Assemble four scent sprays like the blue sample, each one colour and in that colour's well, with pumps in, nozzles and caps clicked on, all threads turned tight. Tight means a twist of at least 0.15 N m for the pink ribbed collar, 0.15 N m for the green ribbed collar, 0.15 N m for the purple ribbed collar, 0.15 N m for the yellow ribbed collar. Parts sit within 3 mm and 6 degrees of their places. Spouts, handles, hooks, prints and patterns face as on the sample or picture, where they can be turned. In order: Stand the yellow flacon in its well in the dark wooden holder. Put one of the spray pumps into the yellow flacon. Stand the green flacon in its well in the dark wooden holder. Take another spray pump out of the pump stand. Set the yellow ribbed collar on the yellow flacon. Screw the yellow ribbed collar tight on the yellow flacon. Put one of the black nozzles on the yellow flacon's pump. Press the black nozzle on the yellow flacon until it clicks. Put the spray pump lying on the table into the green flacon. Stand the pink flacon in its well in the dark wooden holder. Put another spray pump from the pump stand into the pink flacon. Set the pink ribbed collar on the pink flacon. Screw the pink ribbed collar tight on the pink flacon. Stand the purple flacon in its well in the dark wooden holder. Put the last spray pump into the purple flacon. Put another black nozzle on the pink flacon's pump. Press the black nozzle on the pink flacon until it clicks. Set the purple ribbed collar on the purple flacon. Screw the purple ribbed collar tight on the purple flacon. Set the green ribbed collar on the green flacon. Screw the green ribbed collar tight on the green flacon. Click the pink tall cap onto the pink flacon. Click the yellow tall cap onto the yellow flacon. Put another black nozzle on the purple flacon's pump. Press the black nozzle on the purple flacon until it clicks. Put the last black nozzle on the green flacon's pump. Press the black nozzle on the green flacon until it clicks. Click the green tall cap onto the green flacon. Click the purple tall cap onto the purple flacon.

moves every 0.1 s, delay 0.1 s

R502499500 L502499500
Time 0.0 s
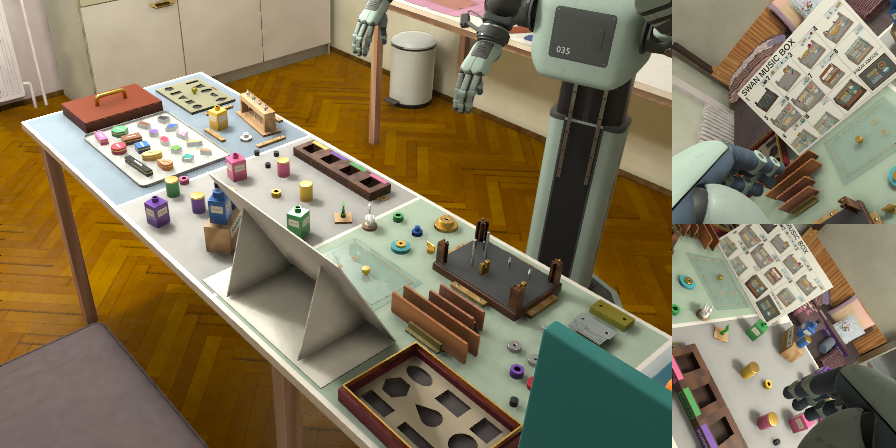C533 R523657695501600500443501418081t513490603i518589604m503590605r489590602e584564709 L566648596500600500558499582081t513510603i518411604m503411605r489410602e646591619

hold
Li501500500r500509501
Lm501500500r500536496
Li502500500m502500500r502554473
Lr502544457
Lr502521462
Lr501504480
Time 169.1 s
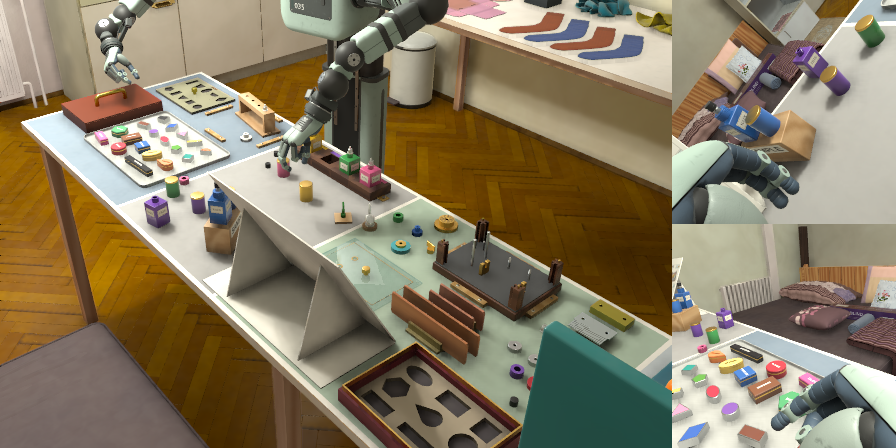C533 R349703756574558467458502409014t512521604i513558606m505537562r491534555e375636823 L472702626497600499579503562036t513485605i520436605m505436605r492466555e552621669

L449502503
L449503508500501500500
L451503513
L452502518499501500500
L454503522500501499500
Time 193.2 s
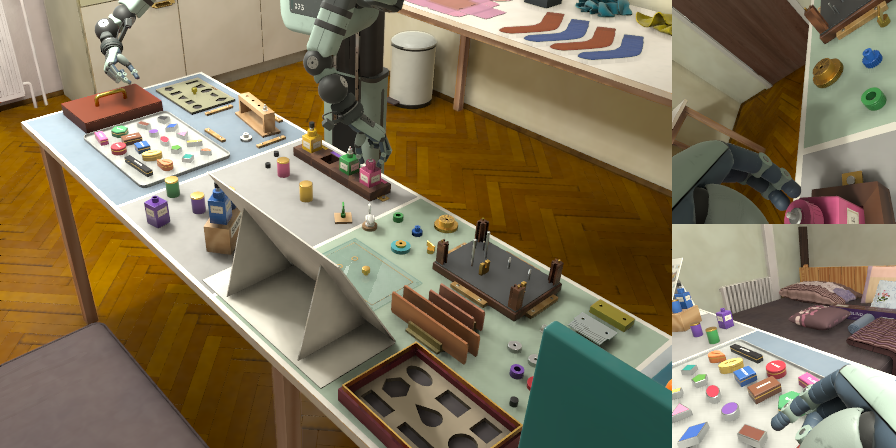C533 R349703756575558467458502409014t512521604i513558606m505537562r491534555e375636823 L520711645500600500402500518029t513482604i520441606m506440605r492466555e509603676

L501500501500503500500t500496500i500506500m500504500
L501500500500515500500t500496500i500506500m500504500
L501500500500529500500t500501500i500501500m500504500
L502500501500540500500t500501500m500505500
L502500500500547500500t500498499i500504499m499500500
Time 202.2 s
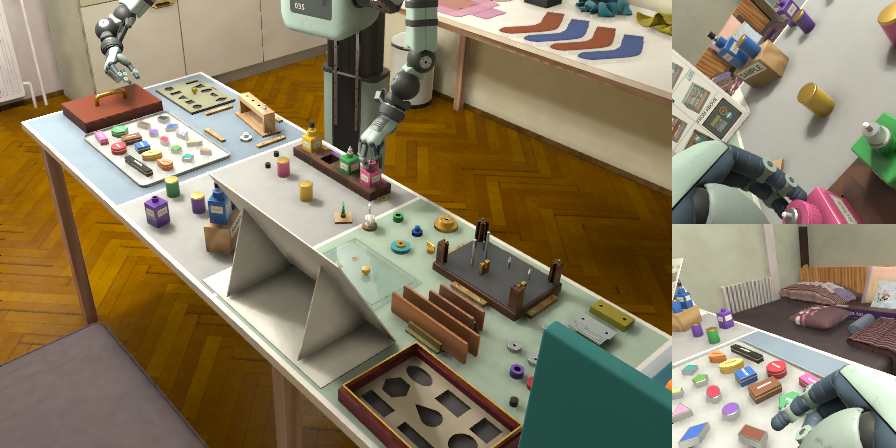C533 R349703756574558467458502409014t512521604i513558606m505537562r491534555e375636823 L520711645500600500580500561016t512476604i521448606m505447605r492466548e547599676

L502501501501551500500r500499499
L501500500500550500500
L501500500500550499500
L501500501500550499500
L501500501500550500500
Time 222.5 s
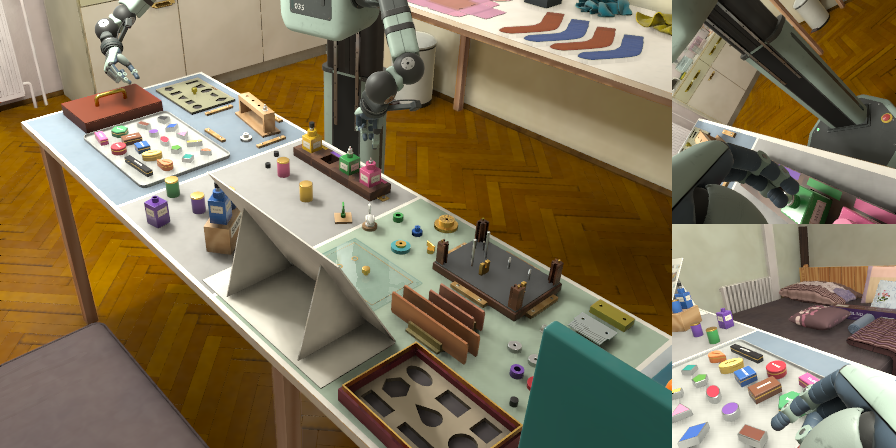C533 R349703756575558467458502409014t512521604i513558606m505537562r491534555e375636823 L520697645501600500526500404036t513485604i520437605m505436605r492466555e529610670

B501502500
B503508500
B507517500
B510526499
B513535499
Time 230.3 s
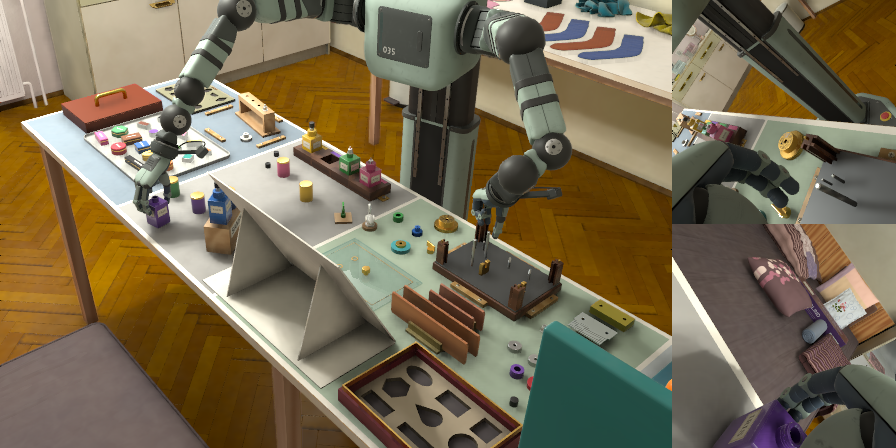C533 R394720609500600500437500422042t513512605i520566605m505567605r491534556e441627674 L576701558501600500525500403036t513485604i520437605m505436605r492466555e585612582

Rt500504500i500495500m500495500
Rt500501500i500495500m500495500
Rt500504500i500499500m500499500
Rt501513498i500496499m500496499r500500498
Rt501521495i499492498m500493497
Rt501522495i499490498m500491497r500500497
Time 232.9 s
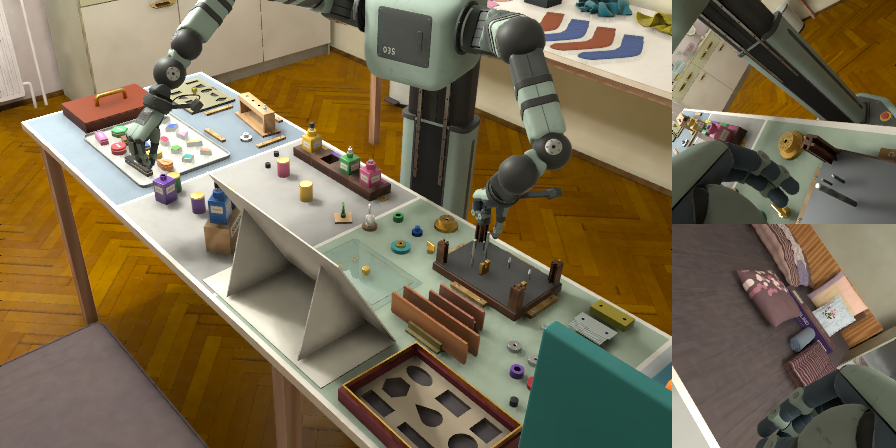C533 R395692609501600500437500423000t513535605i520545606m505544606r492533556e443608681 L576701558501600500525500403036t513485604i520437605m505436605r492466555e585612582

R501505513500508500500t500504498i500501499m500501499
R502509519500511500500t500486501i501515501m500515501r500501500
R503513525500515500500t500474501i500526501m501526501r500500501
R503515529500518500500t500471500i500523500m500522500
R503516530500518500500i499515499m500516499
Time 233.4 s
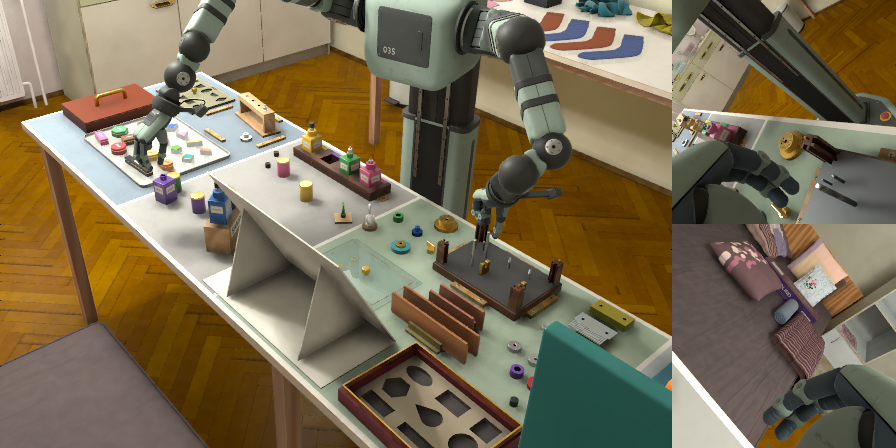C533 R396697618501600500422500437027t513522606i521562607m506561606r491534555e442606684 L576701558501600500525500403036t513485604i520437605m505436605r492466555e585612582

R503517529500518501500
R503517525500515500500
R502516519500512500500t500498500
R501513513501508500500
R502509507501505500500
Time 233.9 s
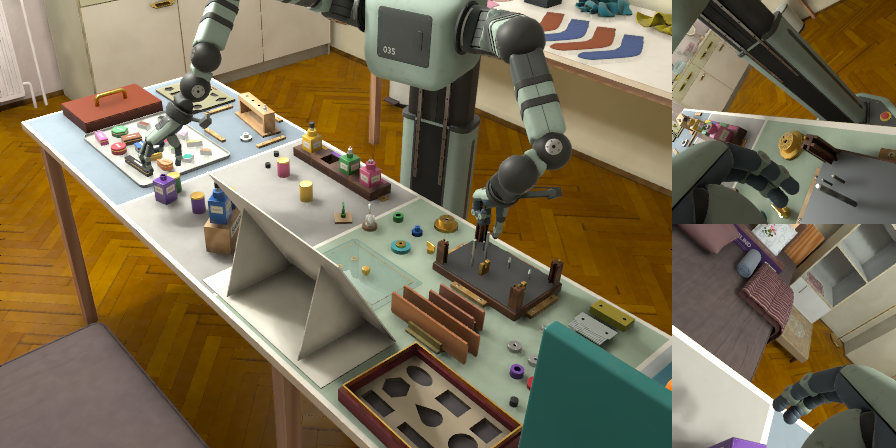C533 R397707631500600500408500462052t513507604i520572606m505572605r492534555e440608686 L576701558501600500525500403036t513485604i520437605m505436605r492466555e585612582

R502504503500511500500
R501501501500520500500
R500499500500529500500
R501499501500535500500
R501500501500537500500
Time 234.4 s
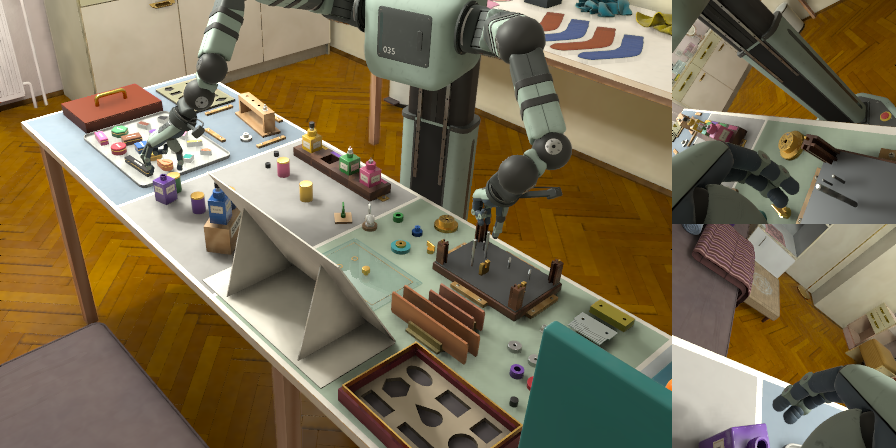C533 R397708632500600500400500497053t513507604i520572606m505572605r492534555e443611678 L576701558501600500525500403036t513485604i520437605m505436605r492466555e585612582

R500500501500537500500
R500499501500534500500
R501499502500529500500
R502500502500518500500
hold
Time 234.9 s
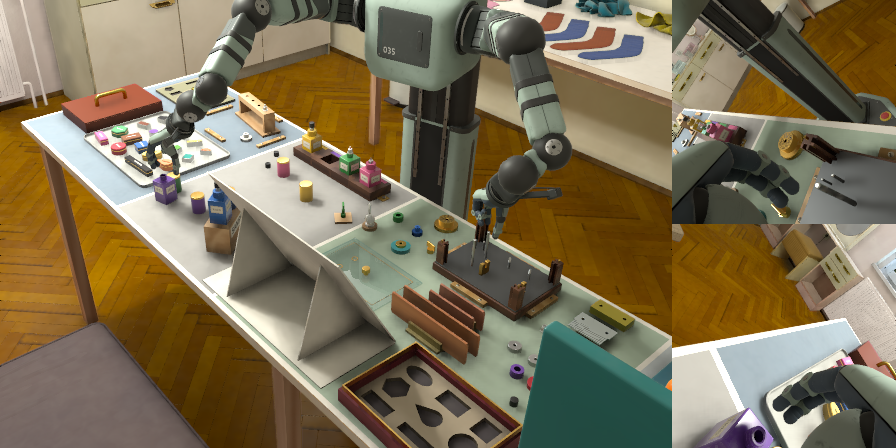C533 R397708632500600500417500556053t513507604i520572606m505572605r491534555e451624662 L576701558501600500525500403036t513485604i520437605m505436605r492466555e585612582

R500499502
hold
hold
R498501503
R496502505
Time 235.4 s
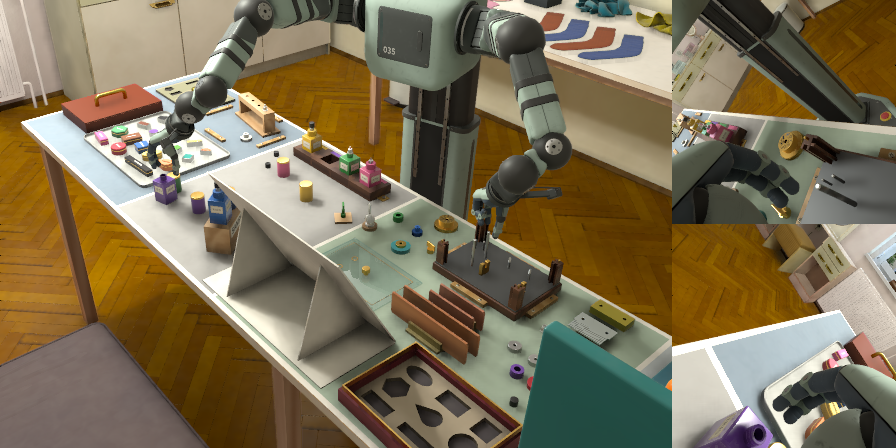C533 R397708632500600500418500558053t513507604i520572606m505572605r491534555e453626661 L576701558501600500525500403036t513485604i520437605m505436605r492466555e585612582

R494507507
R494513507
R496518505499500500500
R498521503t500502500m500499500
R500517502t500505500i500496500m500495500
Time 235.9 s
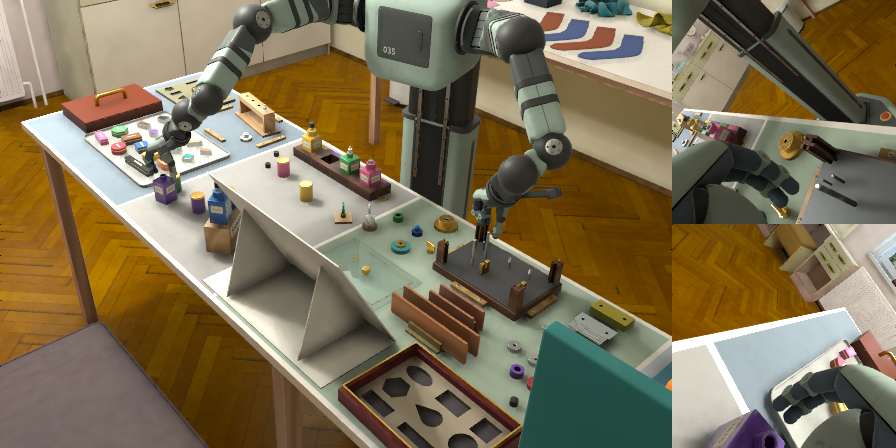C533 R394715634500600500418500558053t513507604i520572606m505572605r492534555e452631661 L576701558501600500525500403036t513485604i520437605m505436605r492466555e585612582

R501511502t500505500
R501506502t500505500i500496500m500495500
Rt500504500i500495500m500495500
Rt500504500i500495500m500495500
Rt500504500i500495500m500495500
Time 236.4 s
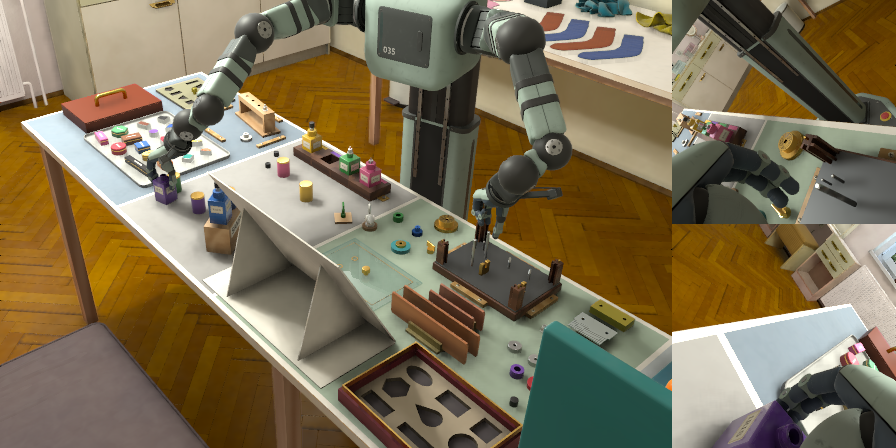C533 R394720634500600500418500558040t513513604i520566606m505565605r491534555e452636660 L576701558501600500525500403036t513485604i520437605m505436605r492466555e585612582

Rt500504500i500494500m500495500
Rt500499500i500497500m500500499
Rt500507499i500497499m500497499
Rt501516497i499494498m500493498r500500498
Rt502524495i499491498m499490497
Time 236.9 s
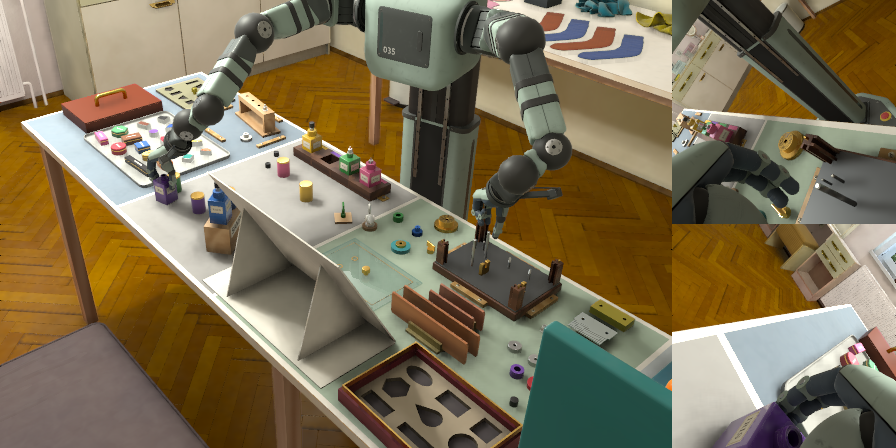C533 R394720634500600500418500558036t513514604i520562605m505562605r491534555e452636660 L576701558501600500525500403036t513485604i520437605m505436605r492466555e585612582

Rt502522495i499490498r500500498
Rt502522495i499489498m499489497r500500498
Ri499488498r500500498
Rm500489497r500500498
R501499502
Rr500500498
hold
R501496503
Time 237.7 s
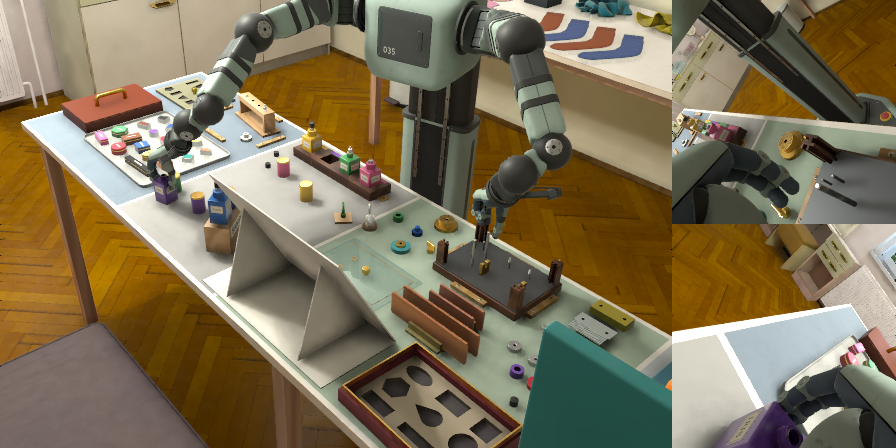C533 R394720634500600500418500558034t513515605i520561606m505561605r492534551e452636660 L576701558501600500525500403036t513485604i520437605m505436605r492466555e585612582

R501489503r500501498
R501479502
R501466502
R501456502
R501453502t501522494r500501499
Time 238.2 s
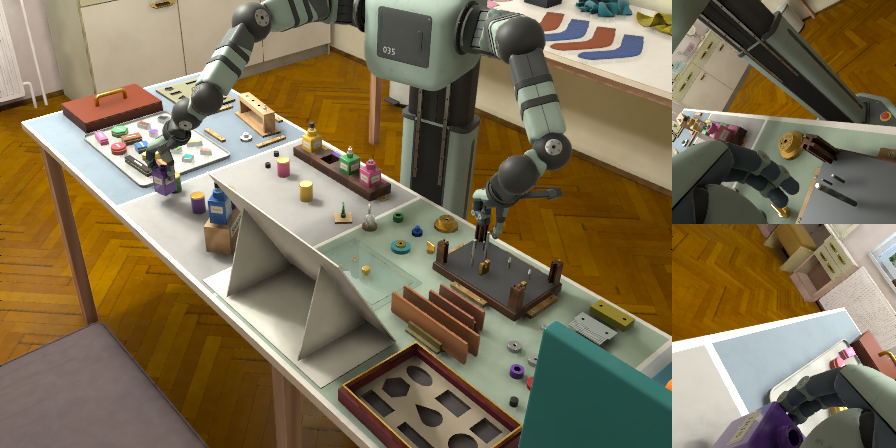C533 R394711634500600500418500558034t513515605i520561606m505561605r492535548e451628662 L576701558501600500525500403036t513485604i520437605m505436605r492466555e585612582

R501458502
R501469502e507481497
R500482502e509487495
R500492501
hold
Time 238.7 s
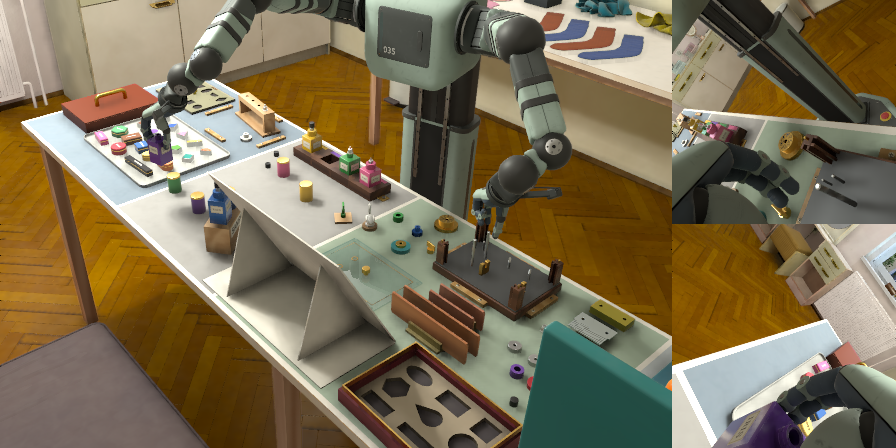C533 R394692634500600500418500558034t513515604i520562606m505562605r491536547e453613664 L576701558501600500525500403036t513485604i520437605m505436605r492466555e585612582

hold
hold
hold
B499501499
B497507493
B493517484
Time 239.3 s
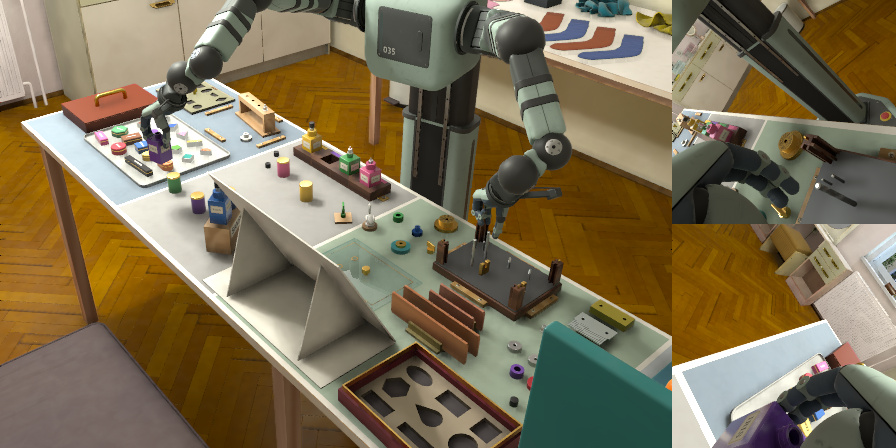C533 R394692635500600500419500558034t513515604i520562606m505562605r491536547e453613664 L576701558501600500525500403036t513485604i520437605m505436605r492466555e585612582

B489528474
B485537465
B483545458
B480552452
B479557447
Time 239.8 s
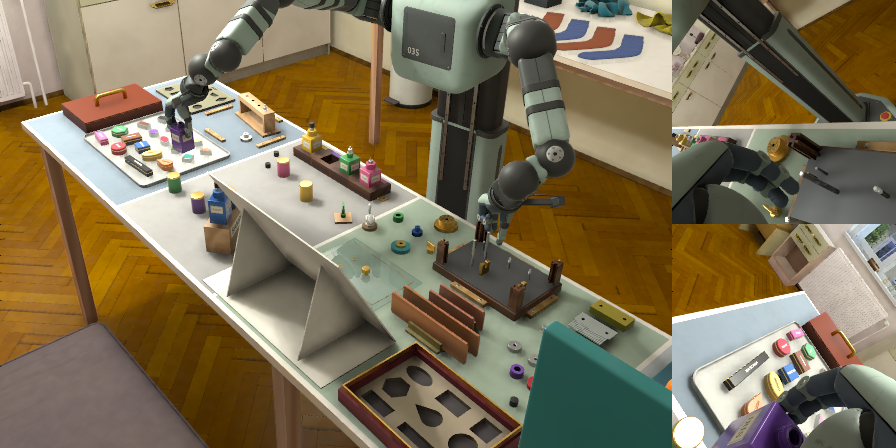C533 R407692650500600499426500568034t513515604i520562606m505562605r491536547e467613671 L578701551501600500513500401036t513485604i520437605m505436605r492466555e589612575

B478560444
B478561442
B478561443
B478559445
B479555448
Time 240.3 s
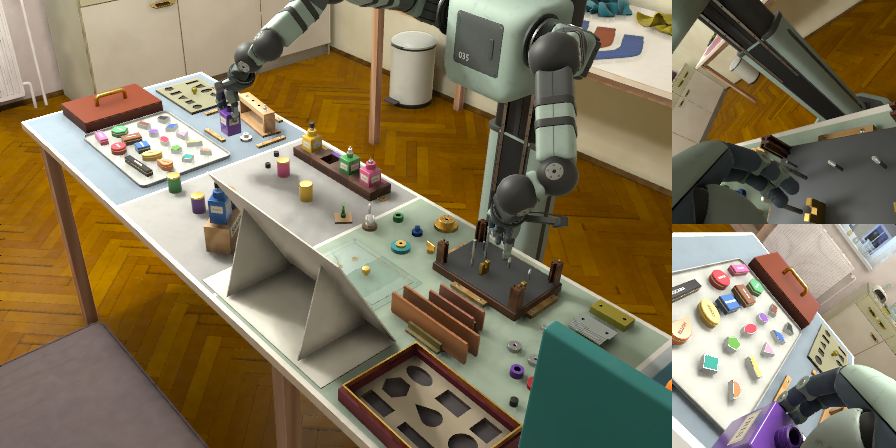C533 R435692672500600500443500582034t513515604i520562606m505562605r491536547e497613680 L580701539501600500491500400036t513485604i520437605m505436605r492466555e596612560

B481550452
B484544459
B487535467
B490526475
B493516485
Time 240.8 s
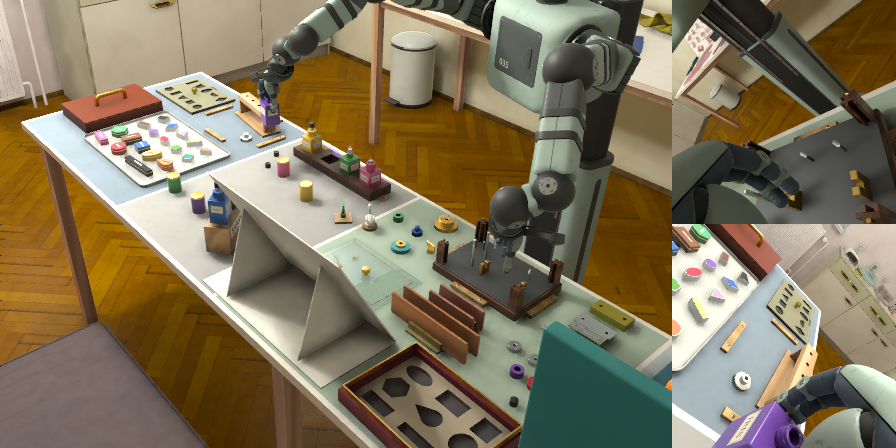C533 R457692684500600500457500590034t513515604i520562606m505562605r491536547e521613682 L580701530500600500475500403036t513485604i520437605m505436605r492466555e598612547

B497506494
hold
hold
hold
hold
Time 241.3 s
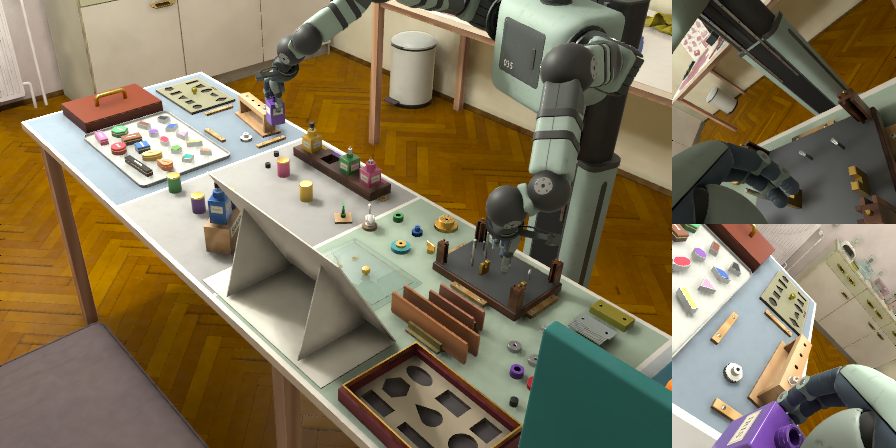C533 R459693687500600499458501591034t513515604i520562606m505562605r491536547e525613683 L579701529501600500473500404036t513485604i520437605m505436605r492466555e598612546

hold
hold
hold
hold
R505499500500498500500 L501499502500485500500
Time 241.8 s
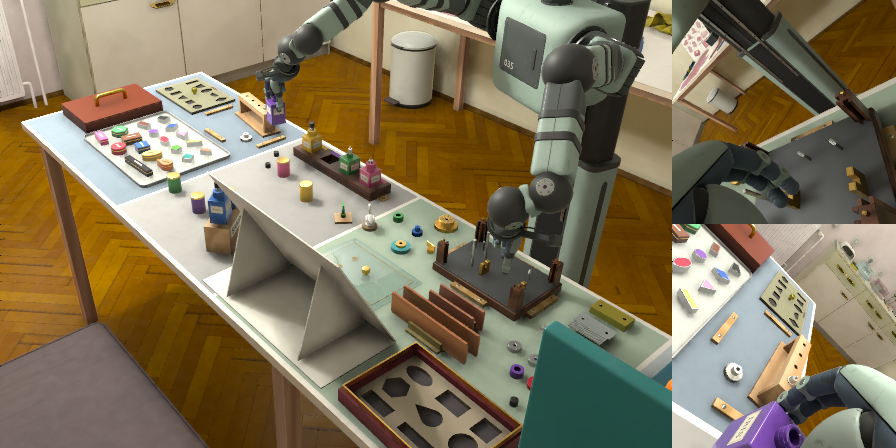C533 R460692686500600500458500591034t513515604i520562606m505562605r491536547e525613683 L579701529501600500473500404036t513485604i520437605m505436605r492466555e598612545

R510498498500495500500 L502499501500469500500
R517496496500492500500 L503499501500458500500
R523495494500489500500 L502499501499452500500
R528494492499486500500 L501499501499450501500
R531495491499483500500 L501499502499451501500
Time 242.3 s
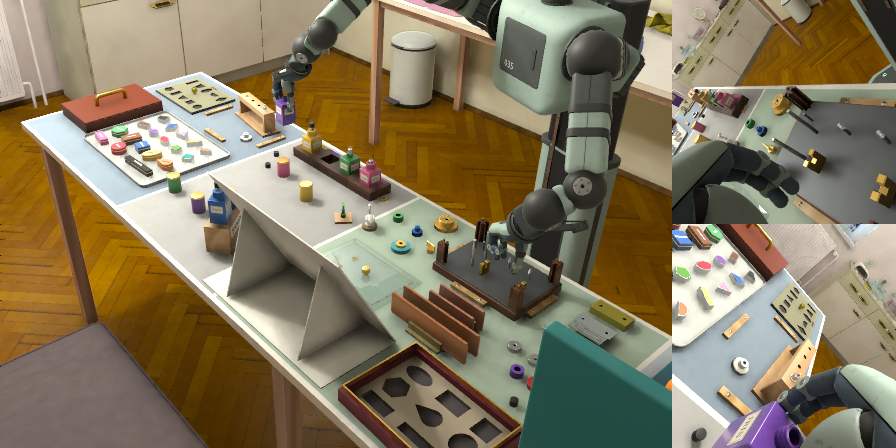C533 R468691683500600500445500584034t513515604i520562606m505562605r491536547e527605688 L580701529501600500541499409036t513485604i520437605m505436605r492466555e607606543

R533497490500482500500 L501499502500456500500
R533499490500483499500 L500499500500464500500
R531507490500483499500 L500500495499477500500
R529516491500484499500 L500501491499489500500t500498500i500502500m500502500
R528526491500485499500 L500502483500492500500t500495500i500505500m500505500
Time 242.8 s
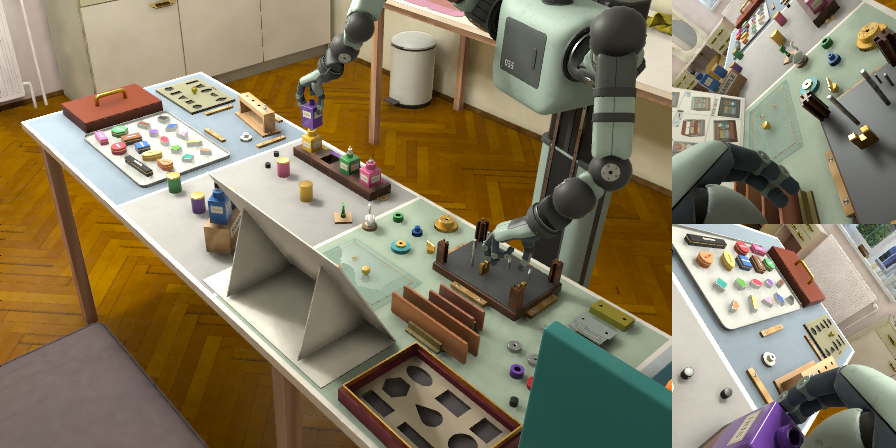C533 R485692677500600500421501561034t513515604i520562606m505562605r491536547e531595696 L580701528501600500588499453036t513485604i520437605m505436605r492466555e615596544

R525533492500487500500 L500502475500489501500t500499500i500501500m500501500
R520534494500490500500 L501503468500485501500t500492499i500503500m500504499r500500499
R515530497500492500500 L501504464500483500500t499500500i500501500m500501500r499500500
R508521499 L501504462499482500500t500498500r499500500
R504512500499496500500 L500503462499481500500t501489498i499506499m500506499r500500499
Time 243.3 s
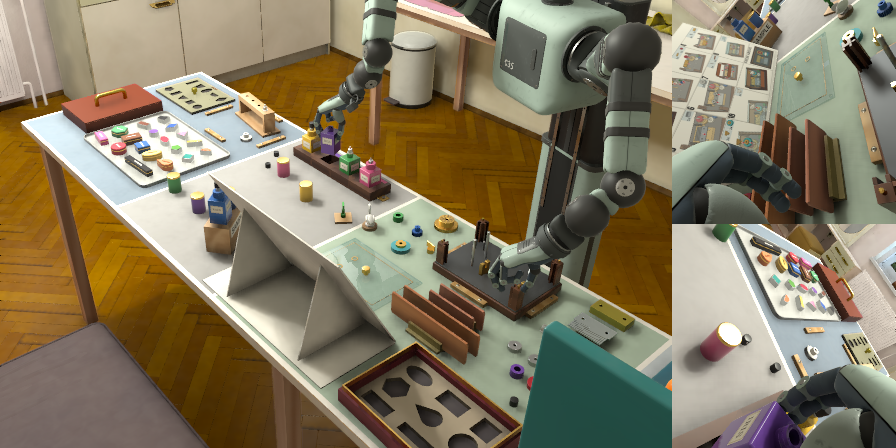C533 R496709674501600500410501544034t513515604i520562606m505562605r491536547e528602692 L579703511501600501597499477027t513480604i520441605m505440605r491466555e620601540

R502505501499486500500 L500503463500481500500t500500501i500501500m500501500r501500500
R501501502500474500500e499498529 L501504463499482501500
R500499502500465500500e501495540 L501507464499482501500t499505501r500500501
R500500502499460500500e506488537 L500510465499482500500
R500500502499458500500e509486526 L500515465499483500500
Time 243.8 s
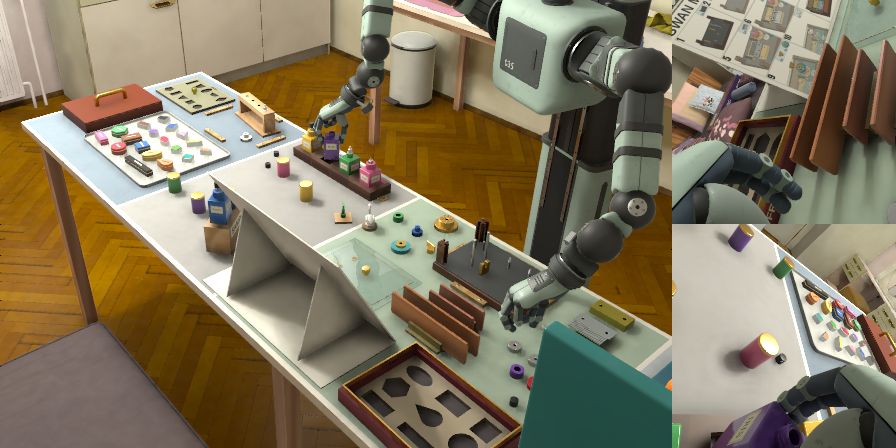C533 R496711673502600500400502502034t513515604i520562606m505562605r491536547e527602702 L579707490500600501599500513025t513479605i520442605m505442605r492466555e625610535

R500498501500457500500e508492526 L501520465499483500500t500501500
R500497500499461501500 L501522468500484500500
R500498501499466501500 L500521473500487500500
R500499502499478500500 L501515482499491500500
R500499501500491500500 L501509490499494501500
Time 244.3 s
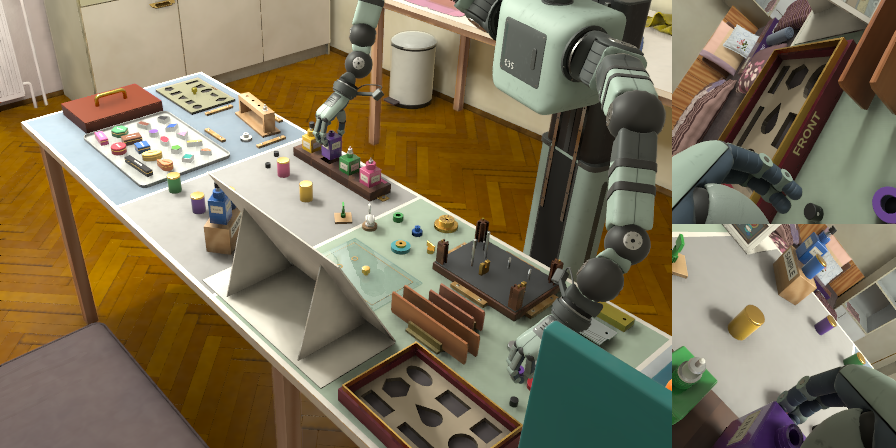C533 R496711673501600500422501437034t513515604i520562606m505562605r491536547e531600717 L579718472501600501592499540026t513480605i520442605m505441605r492466555e625627531

L501505496
hold
hold
L500498502
hold
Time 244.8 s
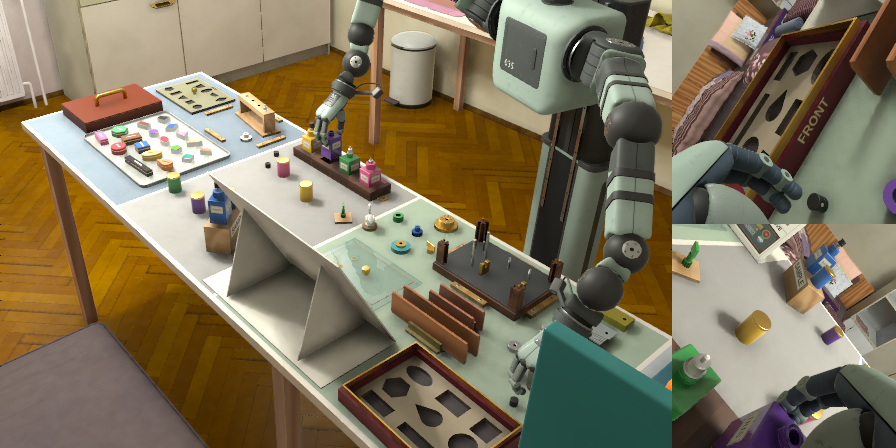C533 R496711673501600500425501434034t513515604i520562606m505562605r491536547e531600718 L579721470500600500590500544026t513480605i520442605m505441605r492466555e625632531

hold
R500500501
L500498503
R500500501
hold
hold
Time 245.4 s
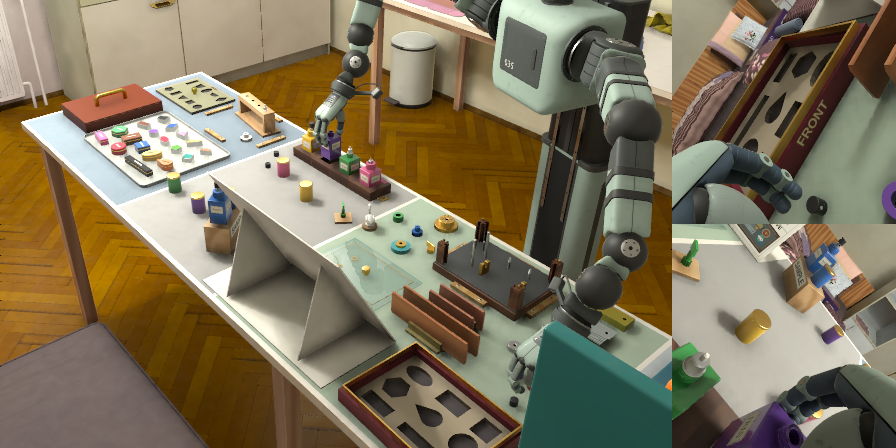C533 R496711673501600500425501434034t513515604i520562606m505562605r491536547e531600718 L579720471500600500590500543026t513480605i520442605m505441605r492466555e624631531

R500500502
R500502503499501501500
R500505503
R500507503500501501500
R500508502t503522495i498488497m500490497
R500510501
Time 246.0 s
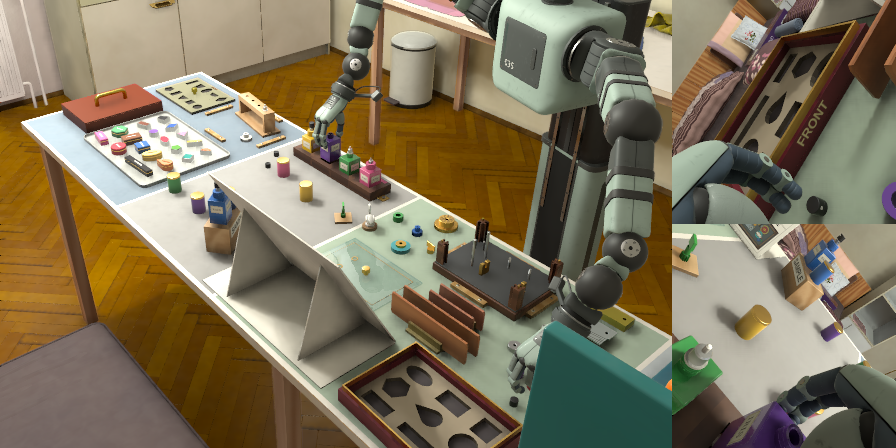C533 R495713674500600500424500435034t513515604i520562606m505562605r491536547e530602719 L579720471500600500590500543026t513480605i520442605m505441605r492466555e624631531

R501511501
R501510501
R501507501499501500500
R500504501
hold
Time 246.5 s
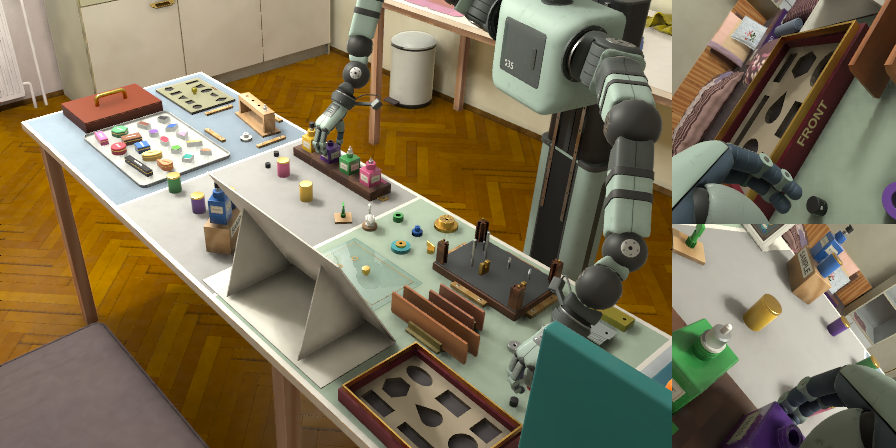C533 R495719674500600499423500436034t514515605i519561605m505561605r491536547e528607718 L579720470500600500590500543026t513480605i520442605m505441605r492466555e624631531

hold
Rt501517496i500491498m500493498
Rt500506499i500497499m500497499
Rt500499500i500501500m500501500
hold
Ri499501500m500501500
R501499502t500499500m500501500
Rt500498500i500503500m500503500
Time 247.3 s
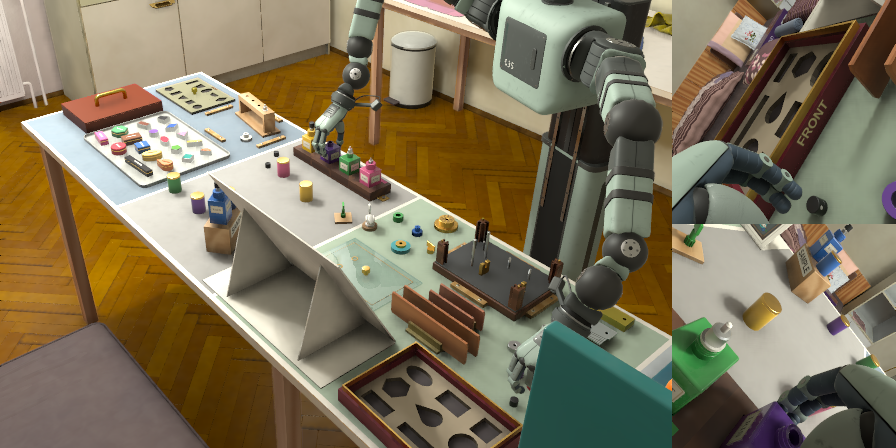C533 R495719674500600499423499436037t513513605i519563605m505563605r491536547e527607718 L579720470500600500590500543026t513480605i520442605m505441605r492466555e624631531

Rt500494500i500506500m500507500r500499502
Ri501507500m500507500r500498505
Rt499497500r500498506
Rr500499505
R501496501r500500504
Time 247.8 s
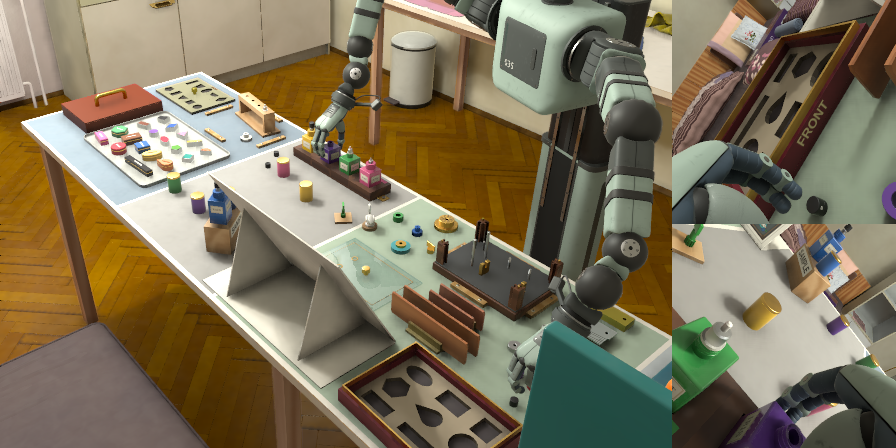C533 R495719674500600499423499436050t513508605i519570605m505570605r492534551e528607718 L579720471500600500590500543026t513480605i520442605m505441605r492466555e624631531

R501492501
R500486501
R499480503
R496477508500501500500
R490476515500503501500t500502500i500498500m500498500
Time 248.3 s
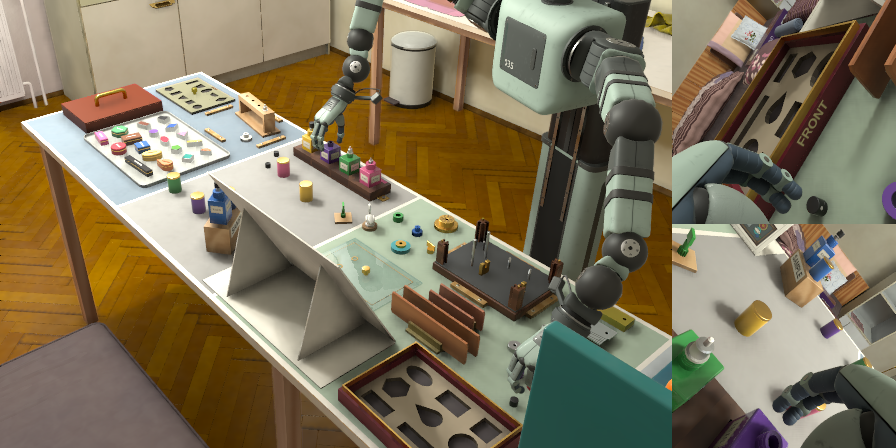C533 R495713675500600499423499436050t513508605i520571605m505571605r492534555e530602719 L579720470500600500590500543026t513480605i520442605m505441605r492466555e624631531

R483478523499505501500t500505500i500495500m500495500
R477482532499507501500t500508500i500492500m500491500
R472488537499508501500t500510500i500495500m500495500
R470493540499508502500t500504500i500495500m500495500
R469497541499508502500t500504500i500495500m500496500
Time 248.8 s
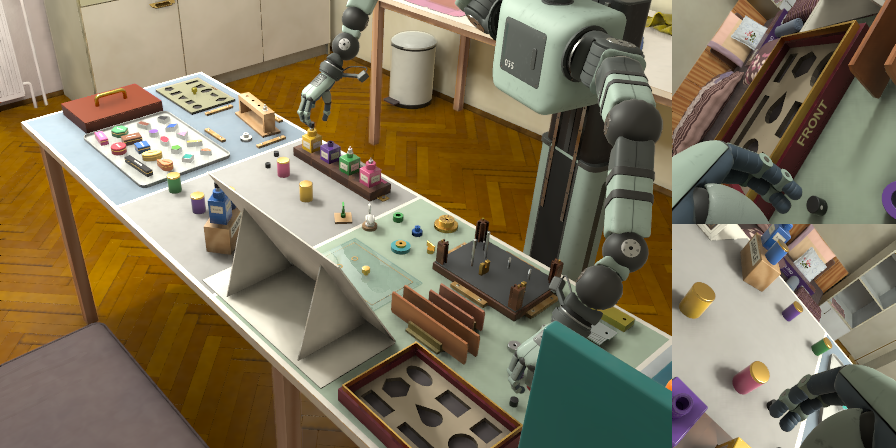C533 R484703688498600498417497444036t513515605i520564605m505563605r492534555e536596727 L579720471500600500590500543026t513480605i520442605m505441605r492466555e624631531

R469499541499509502500t500501500i500499500m500498500
R470500541499509502500t500509498i500496499m500495498r500500499
R469501541499509502500t500502500i500499500m500499500r500499500
R469501542500509502500t500505499i500497499m500497499
R470501540500509503500t500498501i500500501m500501501r500500501
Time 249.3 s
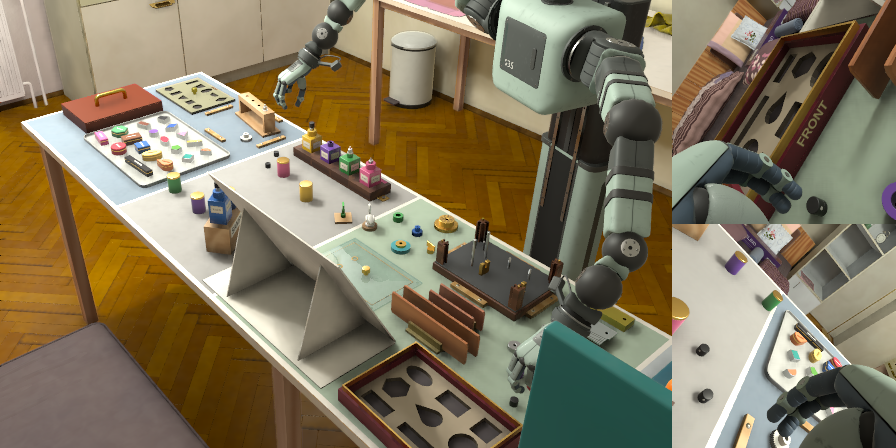C533 R467702710494600496409493459024t513522604i520559605m505558604r492534555e536603734 L579720471500600500590500543026t513480605i520442605m505441605r492466555e624631531

R473501536499508503500
R478502530499507502500
R485502521500505501500
R491501513500503501500
R496500506
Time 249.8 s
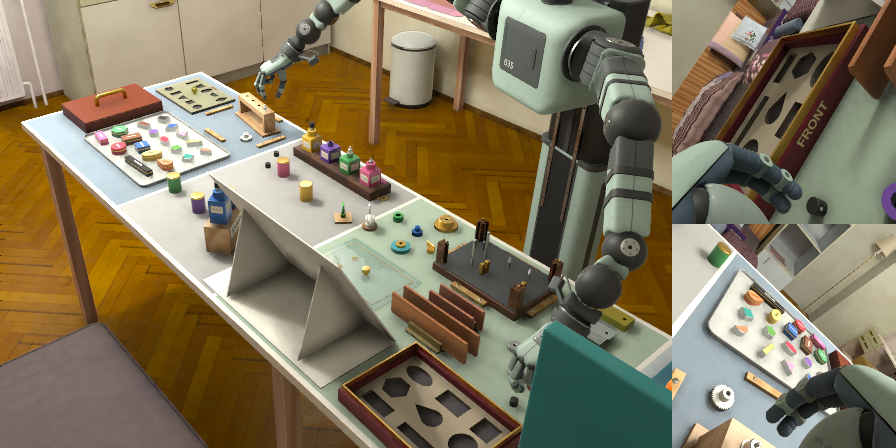C533 R453704728491600497404490472027t513520605i520559606m505559605r492534556e534612737 L579720471500600500590500543026t513480605i520442605m505441605r492466555e624631531

hold
hold
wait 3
R501498499
hold
hold
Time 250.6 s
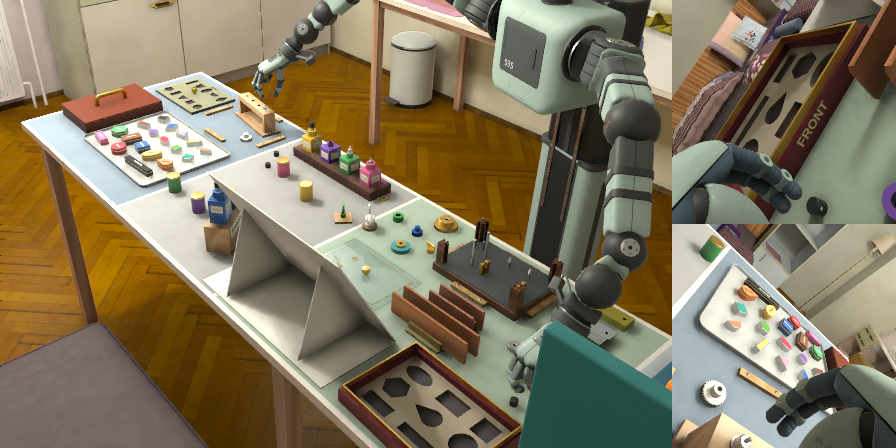C533 R452704729490599497404490473027t513520605i520559606m505559605r492534556e534613737 L579720471500600500590500543026t513480605i520442605m505441605r492466555e624631531

hold
R499503500
R496507499
R494514498
R494518498t500503500i500496500m500498500
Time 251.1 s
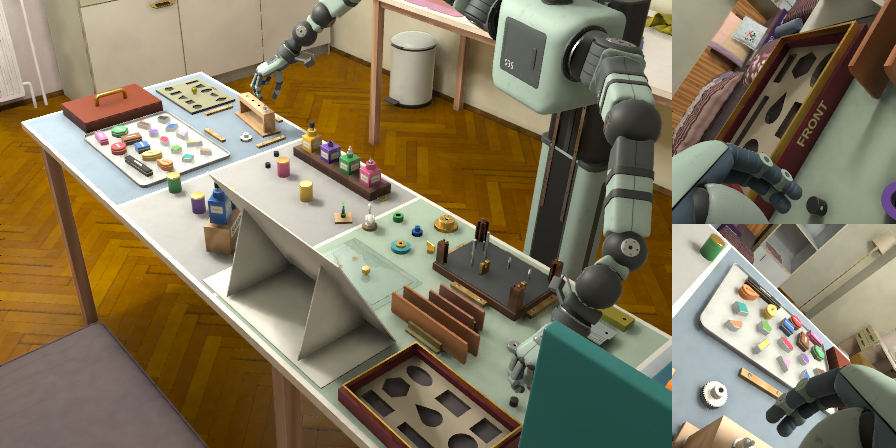C533 R450706729490599497404490473027t513520605i520559606m505559605r492534556e533614736 L579720471500600500590500543026t513480605i520442605m505441605r492466555e624631531

R497517499t500506500i500493500m500495500
R500512500500500500500t500506500i500493500m500495500
R501506500t500505500i500493500m500495500
Rt500505500i500493500m500495500
Rt500505500i500493500m500495500
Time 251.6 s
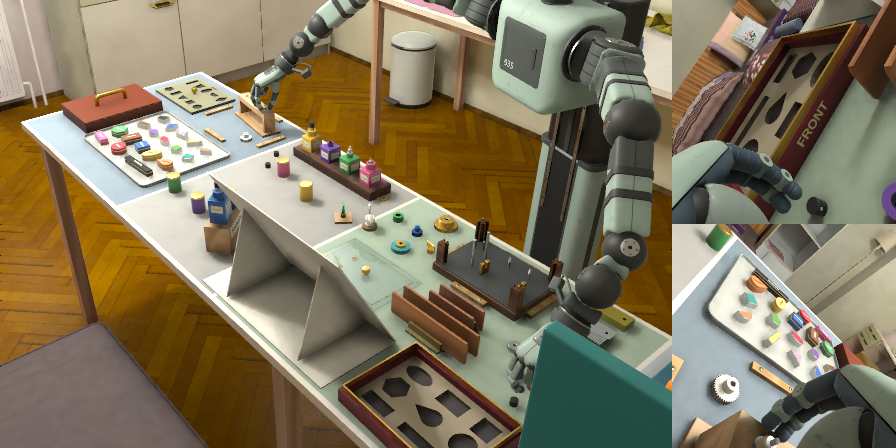C533 R449713728490599497404490473014t513526605i520551606m505553605r492534556e530621734 L579720471500600500590500543026t513480605i520442605m505441605r492466555e624631531

R501500501t500506500i500492499m500495500
Rt500506500m500495500
Rt500501499i500497499
Rt500506498i499497499m500498499r500500499
Rt501507497i499497499m500498498r500500497
